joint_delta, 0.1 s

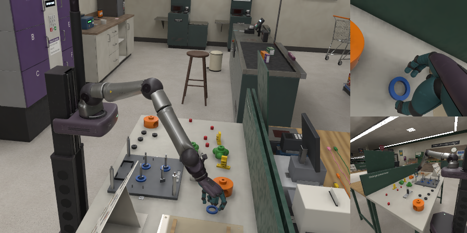R joints 18 75 -20 60 -110 -18 120, 693 -301 35, 0 0 -100, 94 -34 0, 58, tips 15 10 124, 24 83 125, 6 83 126, -10 40 66, -21 39 59. Torso joints 829. Base. Camera 647 -1486 964, -10 91 -40, 99 13 4

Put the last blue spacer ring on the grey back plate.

R507523512485511511484501t499500500i500500500r500500500l501500500 B500500500
